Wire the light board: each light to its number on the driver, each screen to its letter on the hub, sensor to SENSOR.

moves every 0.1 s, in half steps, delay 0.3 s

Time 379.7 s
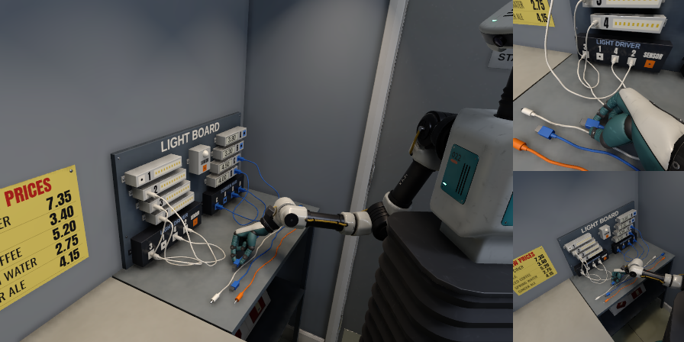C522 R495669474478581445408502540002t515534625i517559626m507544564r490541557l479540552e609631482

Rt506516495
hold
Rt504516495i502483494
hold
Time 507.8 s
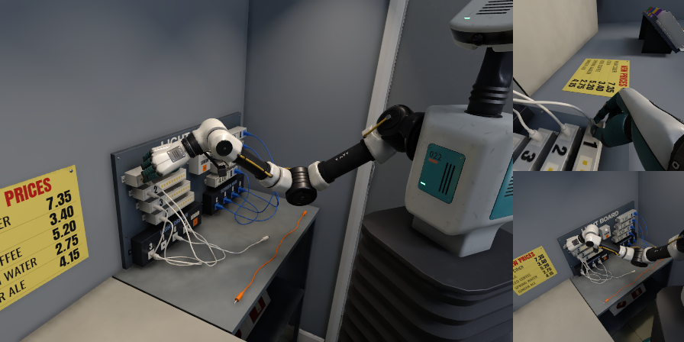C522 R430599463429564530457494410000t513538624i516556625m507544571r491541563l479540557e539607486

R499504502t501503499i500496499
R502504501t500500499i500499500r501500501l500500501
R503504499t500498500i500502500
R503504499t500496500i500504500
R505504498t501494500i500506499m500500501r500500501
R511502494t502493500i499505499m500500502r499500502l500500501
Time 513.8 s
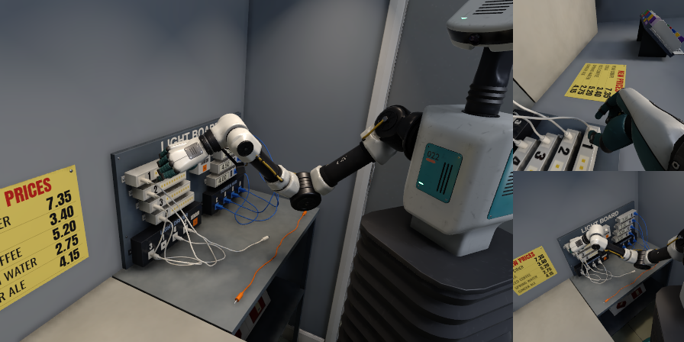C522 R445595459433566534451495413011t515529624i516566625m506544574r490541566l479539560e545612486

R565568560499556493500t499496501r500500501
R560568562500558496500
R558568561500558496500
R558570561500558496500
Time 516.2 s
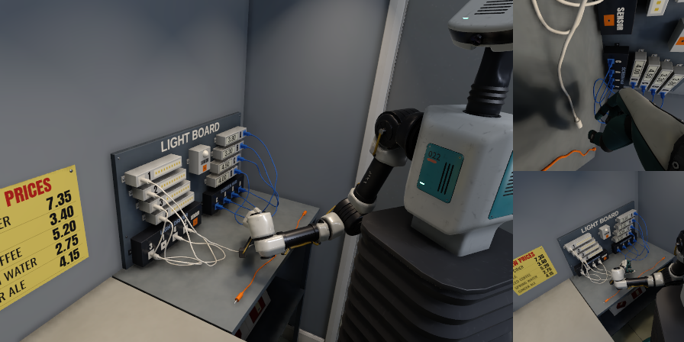C522 R515663509550564558428495569011t515529625i515565626m506543574r490541566l478539560e584630486

R507542514
R505536509
R503530503
R500522500
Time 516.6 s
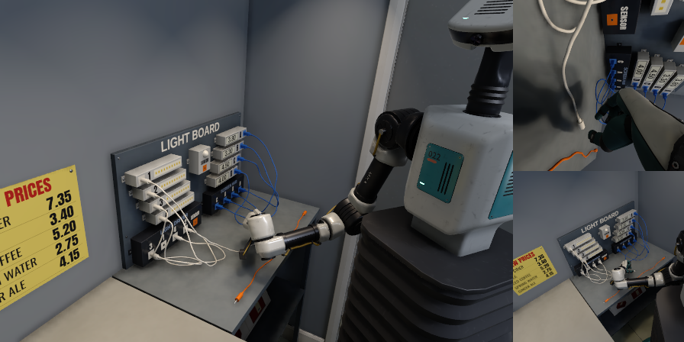C522 R515667510550564558427495568011t515529625i515565626m506543574r490541566l478539560e585630486

R501512498
hold
R501500498498500499500t503500500
Rt503499500
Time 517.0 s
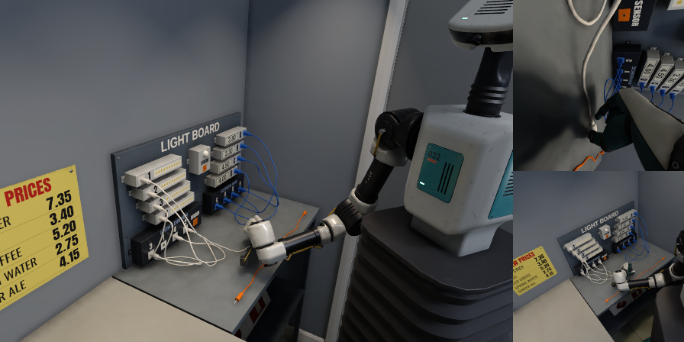C522 R515673512550564558427495569011t514529625i515565626m506543574r490541566l478539560e586631486

Rt504499500i500500499
hold
Rt503505500i501494500
Ri500496500
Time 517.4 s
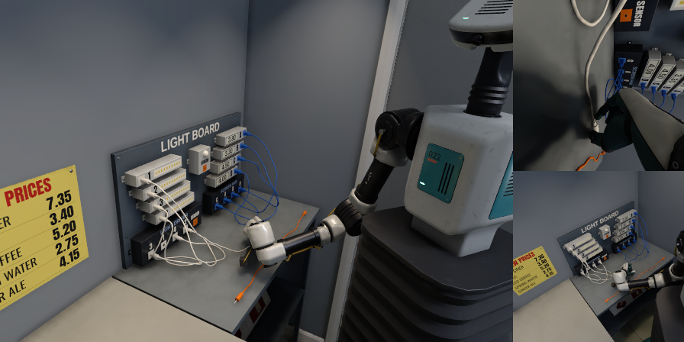C522 R515674512551564557427496569011t513529624i515565626m506543574r490541566l478539560e585631485

Rt502505500i500495500
Rt502505500i501493500
Rt502505500i501494500
Rt502505500i501493499
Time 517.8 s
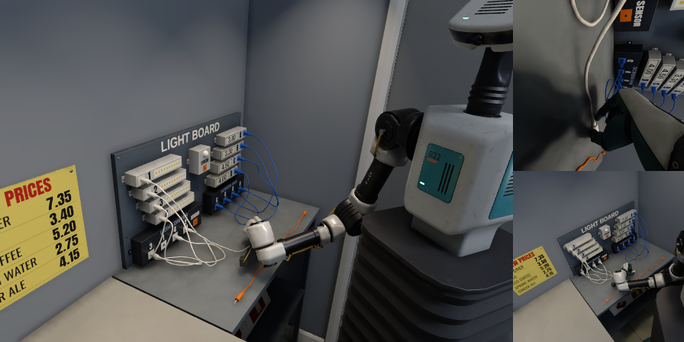C522 R515674512551564557427496569007t513531624i515563626m506544575r490541566l478539560e585631485

Rt501503500i501491499
Rt502505498i502490497m500500499r500500499l500500499
Rt503515494i503481493m500500497r500500497l500500497
Rt504525489i505473487l501500497
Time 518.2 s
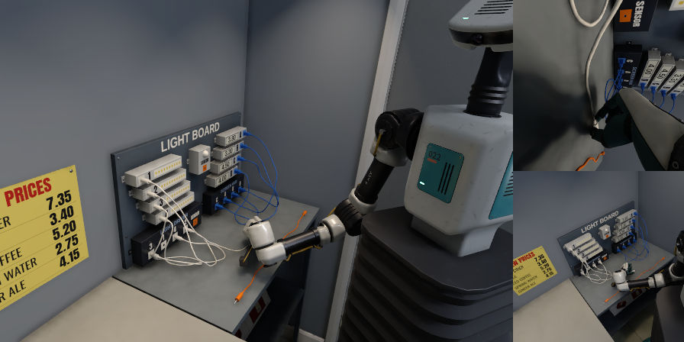C522 R515674512550564558427496569002t514535625i515560626m506544575r490541566l478539560e585631485

Rt504527488i505472486m500500497r500500497
Rt504526489m500500497r500500497l501501497
Rm500500497
Rm500500497r500500497
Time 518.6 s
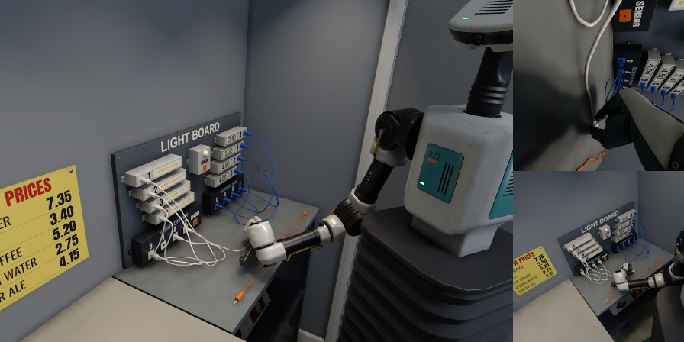C522 R515673512550564558427495569000t514536624i516558626m506544572r490541564l479539557e585631485

R503498497m500500497r500500497l500500498
R503492497
R502480496m500500497r500501497l500500498
R501466498t504523491i503476489m500500497l500501498
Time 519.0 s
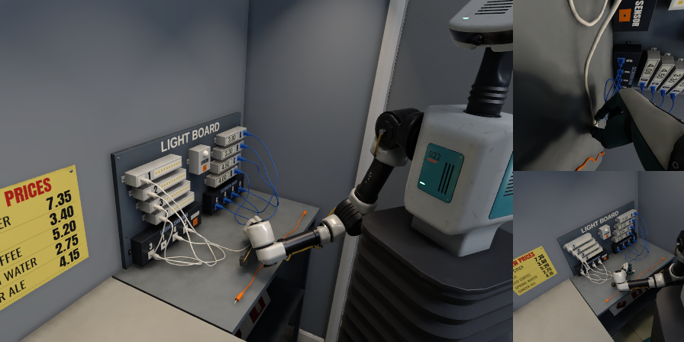C522 R515673512550564558427495569000t514536624i517558626m506544568r490541560l479540555e585631486

R501464498t503515495i501484494r499501498
Rt503512496i501487495m500501498r499501498l500501498
Rm500501498l500501499
Rr500501499
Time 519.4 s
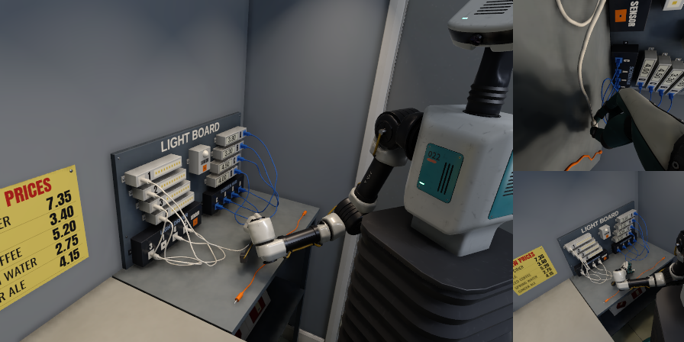C522 R515670512550565557427496568000t514536624i517557626m506544565r491541557l479541552e586630487

Rr500501500
hold
hold
R499498497
R496498498
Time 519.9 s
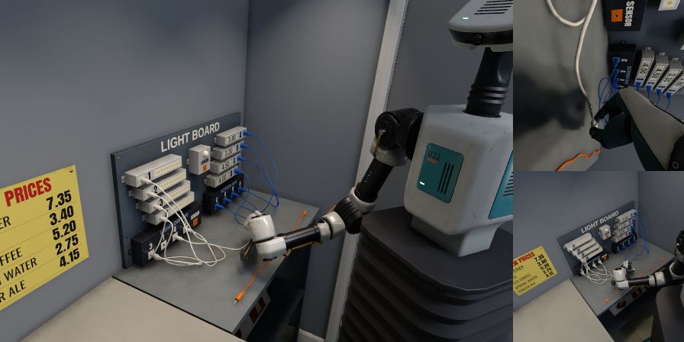C522 R515668512551564557427496569001t515535624i516557626m506545563r490543556l478542551e586630488

hold
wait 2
R491480491500488500500
R480462487498474499500
R462446477496458498500
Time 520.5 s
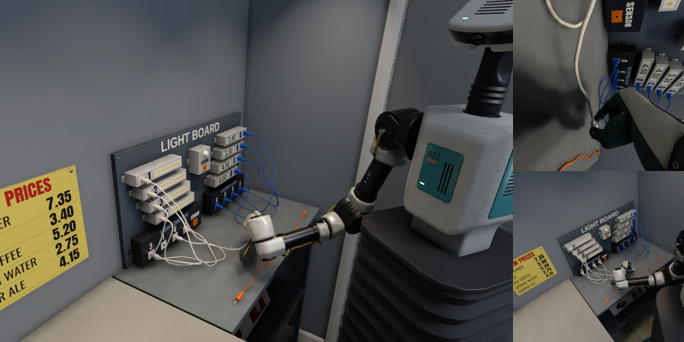C522 R515668512551564557427496569001t515535624i516557626m506545563r490543556l478542551e585630487

R450444469496448500500
R443452461494444499500
R439466460494444499500t502515495i502486495
R438480457494444499500t502518494i502483494
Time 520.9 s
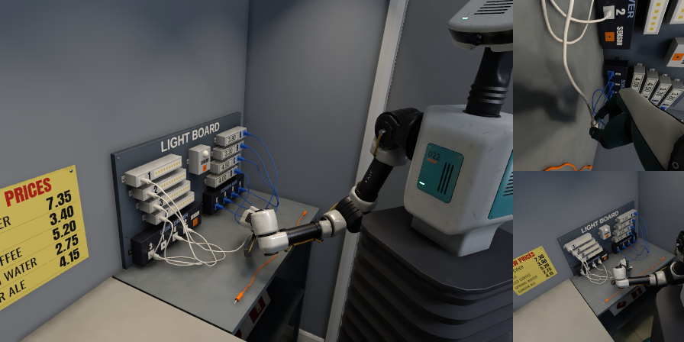C522 R509661509539565565415498553001t515535624i516557626m506545563r490543556l478542551e587630489

R435486455494442499500t502520493i503481492
R435492453494444499500t503522491i504478490
R436494452494442499500t503524490i504475489
R439496451494444499500t504527488i505473487
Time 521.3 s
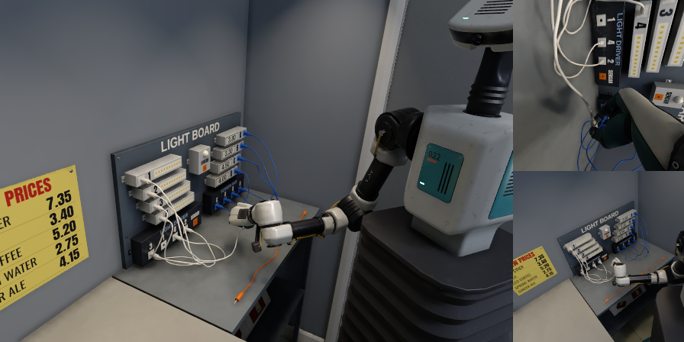C522 R496656502513568572402500518001t515536624i516557626m506545563r490543556l478542551e588629490

R439498451495442502500
R439500451495444502500i504473487
R441500451494442504500
R441500451494442504500
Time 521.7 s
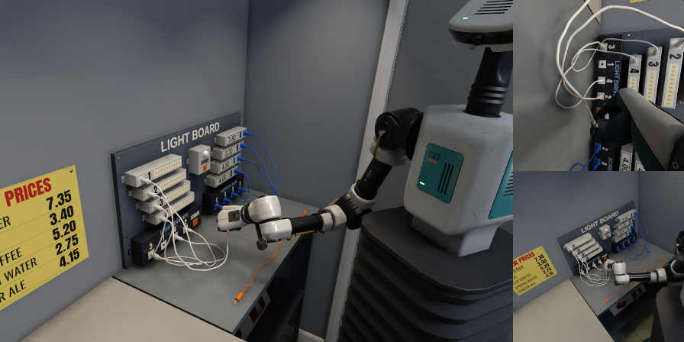C522 R482655493486571570402501480000t514536624i516557626m506545563r490543556l478542551e586629492

R442504454496442505500
R443508457495444506500
R443514461496444509500
R441524471495446511500
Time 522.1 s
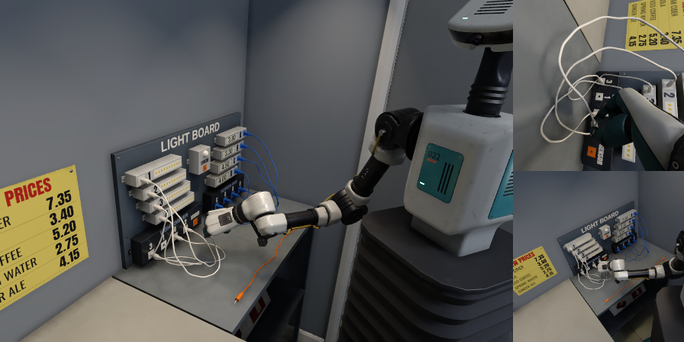C522 R469655483459572557417498444000t514536624i516557626m506545562r490543556l478542551e583627495

R440534482495450515500
R445538495496460518500
R452536505496470518500
R456522511497484512500
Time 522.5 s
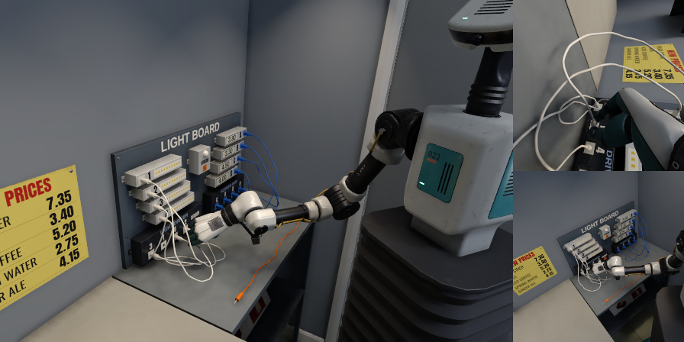C522 R457659476438569536443492418000t514536624i516557626m506545562r490543556l478542551e577624498

R459508512
R467502509500498500500
R475500506t503520493i504480492
R486498502t502512496i502487496r500501499
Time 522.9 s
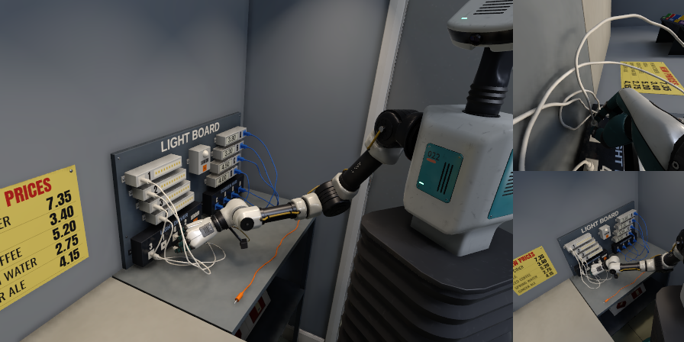C522 R446665477426563523459485410000t514536624i516557626m506545562r490543556l478542551e570622498

hold
Rt505511496i496486494
Ri500486495
hold
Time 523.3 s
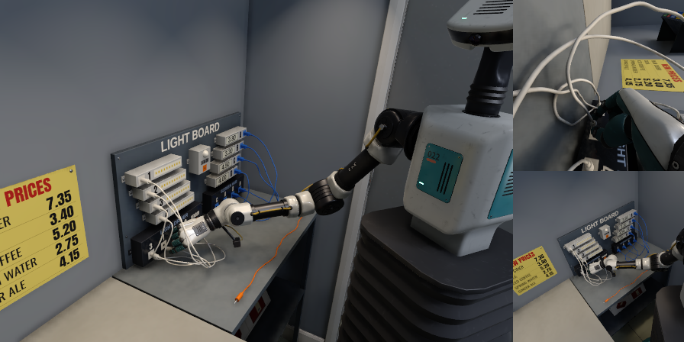C522 R442666478426563523460485410000t512537624i520557627m506545562r490543556l478542551e564620496

hold
hold
R504498500
hold
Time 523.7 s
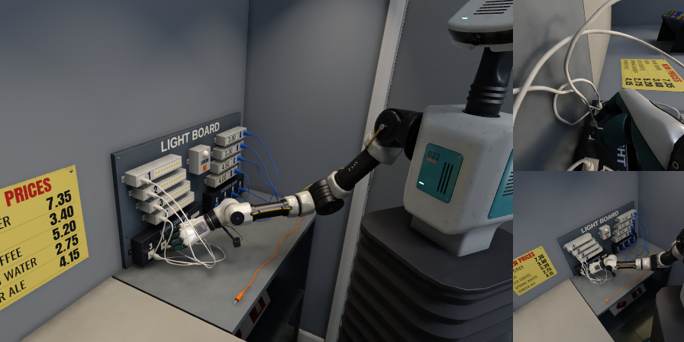C522 R442666478426563523460485410001t515535624i516557626m506545562r490543555l478542551e564620496

R503496499
hold
hold
hold
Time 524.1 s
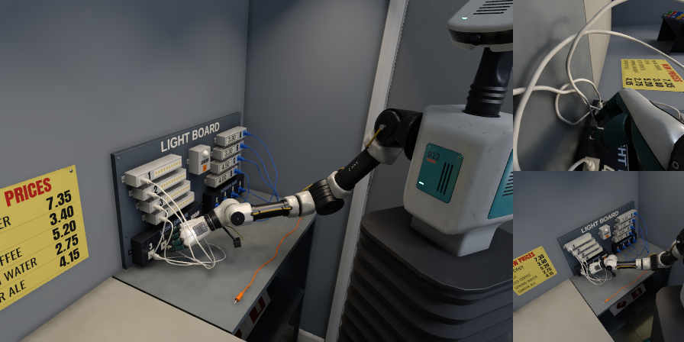C522 R442666478426563523460485410001t516535624i516557626m506545562r490543555l478542551e564620497

Rt501514496
hold
R501496498502498501500
R497494501503496499500
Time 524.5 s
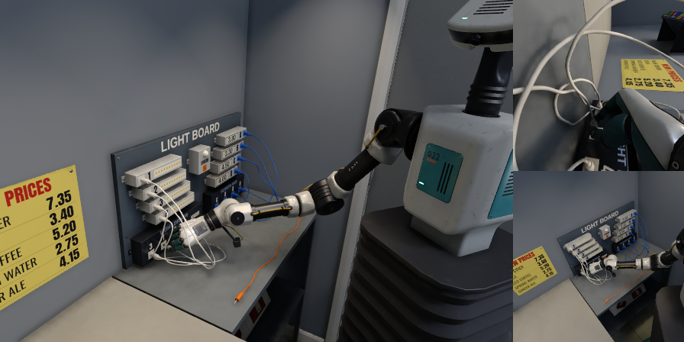C522 R442666478426563523460485410001t516535624i516557626m506545562r490543555l478542551e564620497

R495492502503494499500
R494492504
R494496504
R494496504
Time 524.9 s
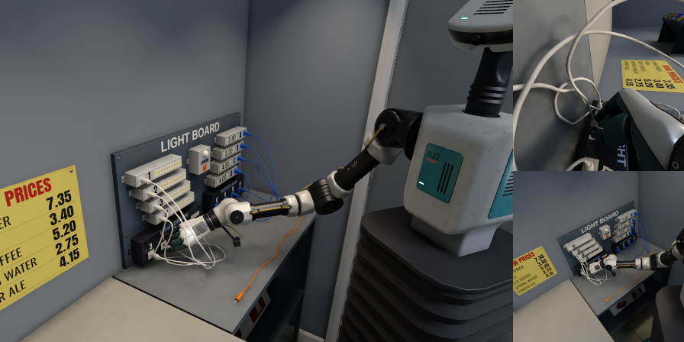C522 R441666479426563522461486409001t515535624i516558626m506545562r490543555l478542551e563620497

R492496503
R492494503
Rt501514495i503485494
Rt500517494i503483493
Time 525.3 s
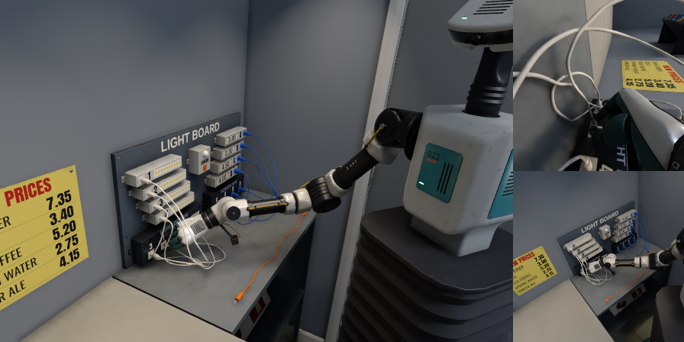C522 R440665479426563521463487408001t515535624i516558626m506545562r490543555l478542551e561619497

Rt500520493i503480492
R497496501t501522491i504478491
Rt502525489i505476489
Rt502527488i506473487
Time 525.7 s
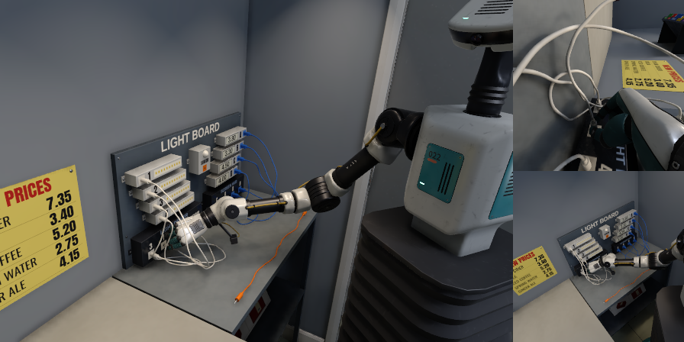C522 R439665480426563521463487408000t516536624i516557626m506545562r490543555l478542551e560618497

hold
Rt501526489
Ri505473487
R497498503
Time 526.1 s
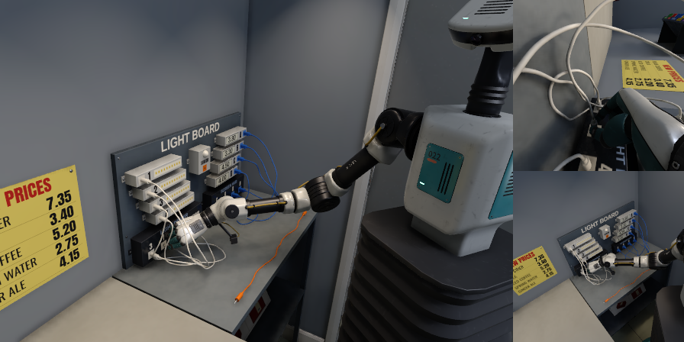C522 R439665480426563521463487408000t515537624i516557626m506545562r490543555l478542551e560618497

R494498504
hold
R492496503
R489496504
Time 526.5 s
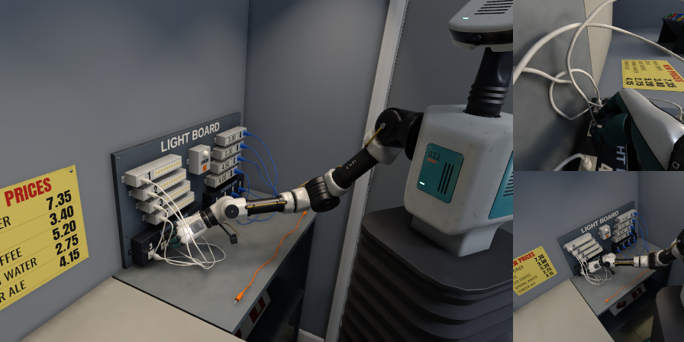C522 R439665480426564521463487408000t515536624i517557626m506545562r490543555l478542551e560618497

R489494506
R489494504
hold
hold
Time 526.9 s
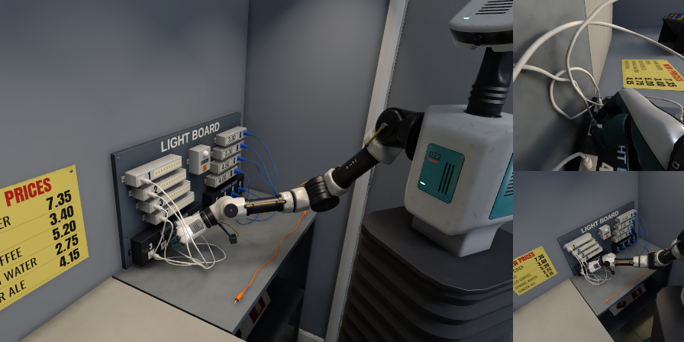C522 R439665480426564521463486408000t515536624i517557626m506545562r490543555l478542551e560618497

R493496501t500513496i501486495
R496496500t500501500i500499500
Rt500498500i500502500
R498498499499502502500t500496500i500504500
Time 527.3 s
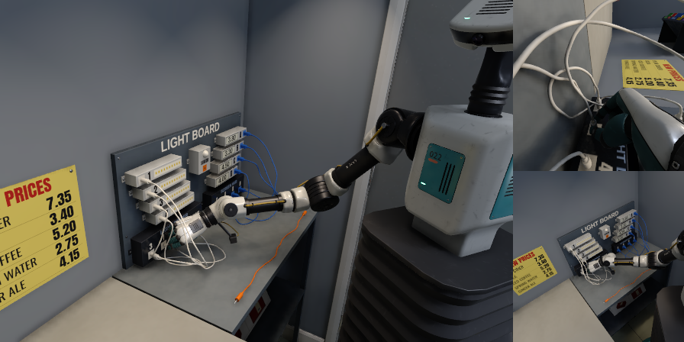C522 R439665480426564521463486408000t515536624i517557626m506545562r490543555l478542551e559617497

R504500495497504501500t500494499i500506499m500500502r500499502l500499501
R516502490495506502500t500495500i499505499m500497504r500496504l500500503
R522500486494508504500t500498500i499503499m500500505r500499505l500499504
R524500486494508504500i499500500m500498506r500499503l501498506
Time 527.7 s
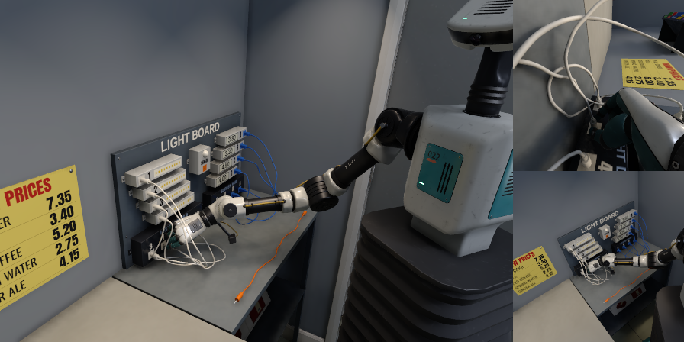C522 R438665481426563521462486409005t515533624i517561626m506545563r490543555l478542551e559618497

R516498490495506502500m500500507r500500506
Rm500500506l500499502
Rr500500504l500500502
Rr500500502
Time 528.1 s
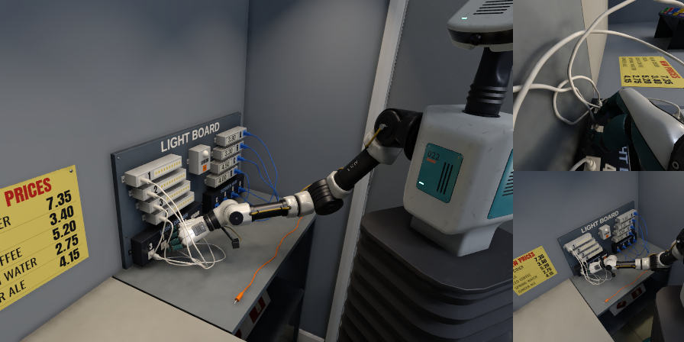C522 R441666479425563522458482411009t515530624i516565625m506543569r490541561l478540556e563620496

hold
R502494501t500504500i500495500m500500501
R501492503
R500492504t500504500i500494500
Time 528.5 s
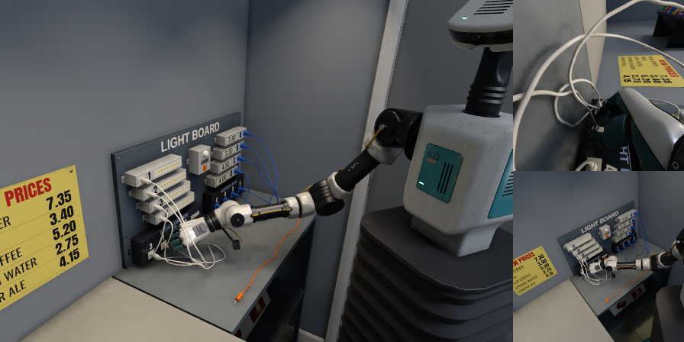C522 R441666478426563522457481412009t515530624i516564626m506543573r490540566l478540559e564620496

Rt500504500i501494500
Rt500504500i501496500
Rt500502500i500500499
R500496500t501512496i502485495m500500499r500500499
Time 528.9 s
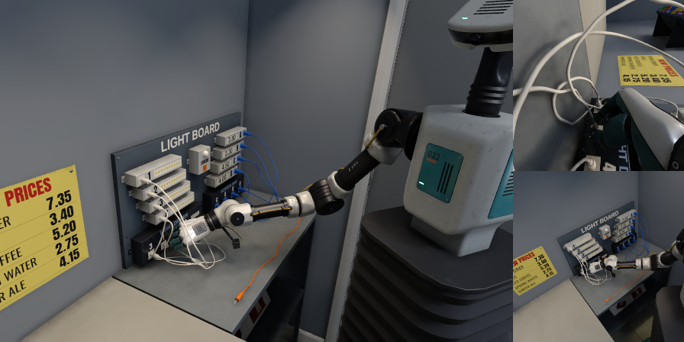C522 R441666479426563522457481412002t515534624i516559626m506543574r490540566l478540559e564620496

R497496501t501514495i502483494m500500497r500500497l501500498
R496496500t500507498i501490498
R494496499m500500497
R493498501l500500499
R490498502t500508498i502491497
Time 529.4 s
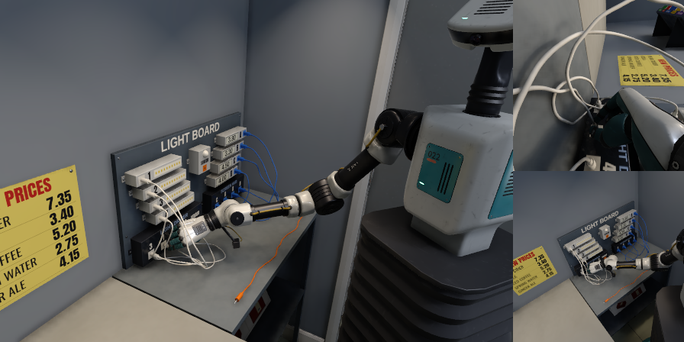C522 R441666479426563522457481412000t516536624i516556626m507543573r490540565l478540559e564620497

R487496505
R484494506t500509497i502490496
R483494508t499511497i501489496r500501499
R481496509
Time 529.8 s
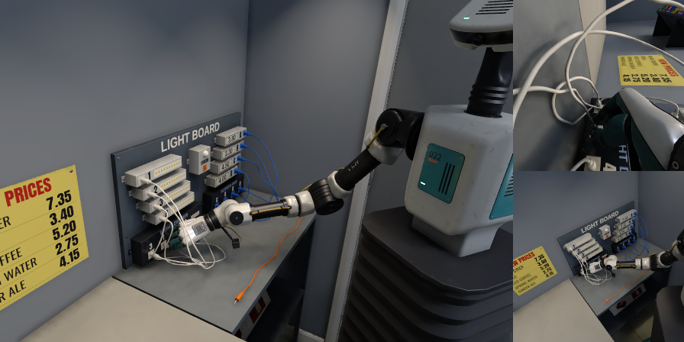C522 R441666479426563522457481412000t516535625i516556626m507543570r490540563l479540557e563620496

R479496508t498513496i502486495m500500499l500500499
R481494507t497514496i502485495r500500499
Rt497516495i503484494m500500498
Rt496517494i502483493r500500499l500500499
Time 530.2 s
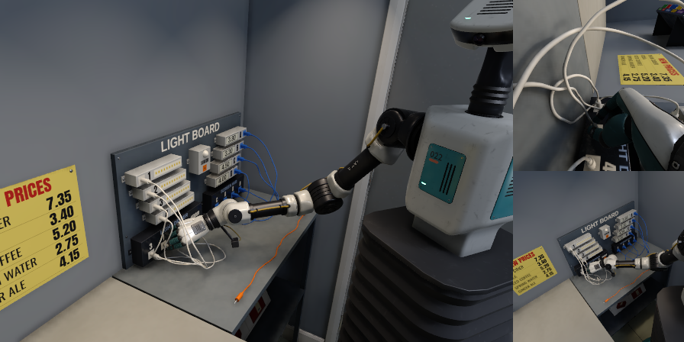C522 R440666480426564522457481412000t519535625i516556626m507543570r490541562l479540557e562619496

Rt497518494i503482493
Rt496519493i502481492r500501499
R485496504i503481492m500501499l501501499
R496496500t494513496i501487495m500500501r499500500l501500500
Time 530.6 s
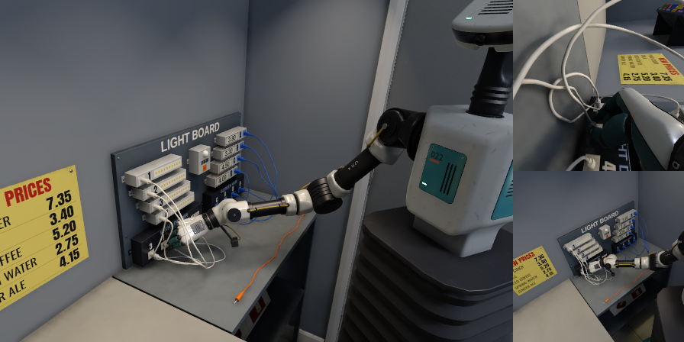C522 R440666480426564522457481412000t521535625i517556626m507543568r490541561l478540556e561619496

R503496497t494503498i501499498m500499503r499500502l500500502
R506498496t493495500i499506500m500500505
Rt494494500i499507499m500500505r500500502
R507496494t494494501i499506500m500500502r500500502l500500502
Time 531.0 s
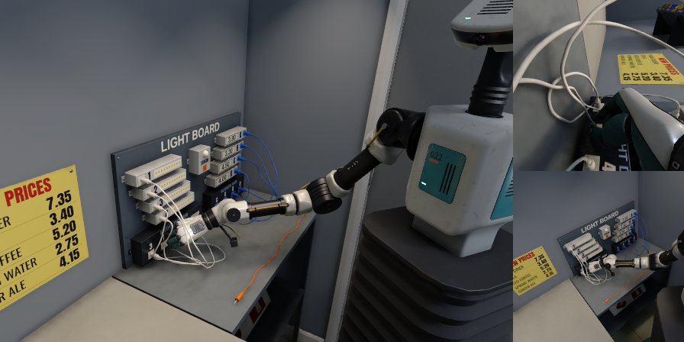C522 R440666480426564522457481412000t522536624i516556626m507544568r490542560l479540555e561619496

R510498493t498497500m500500502r500500502
R510498492t500499500i500501500r500500502
R509500491t501501500l501500501
Rr500499501
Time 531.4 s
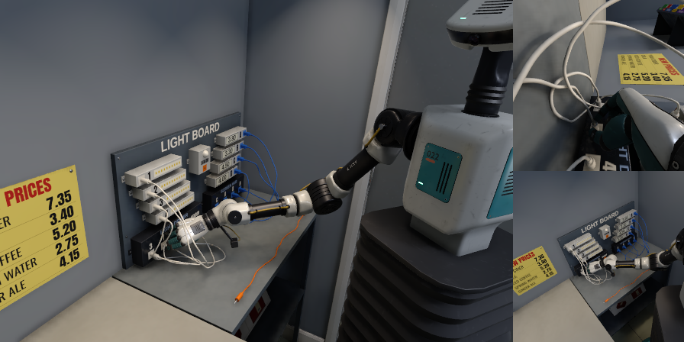C522 R440666480426563522457481412008t515531624i515563625m507543574r490541563l478540557e563620496

R503498497
Rr500499501l500499501
hold
hold
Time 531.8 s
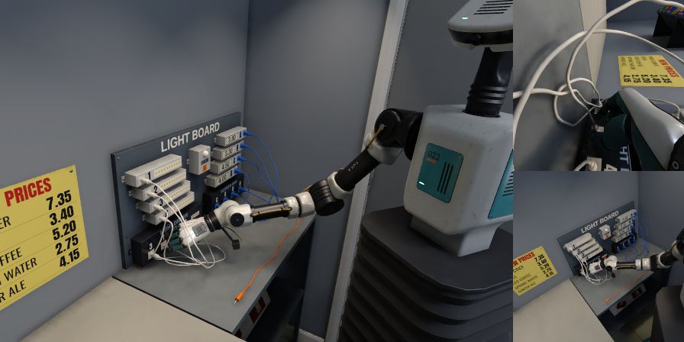C522 R441666478426563522457481412008t515530624i515564625m507543575r490541565l479540559e564620496

R500494500t500505500i500496500
R498494504
R498494504t500505500i500496500
Rt500505500i500496500
Rt500505500i500496500
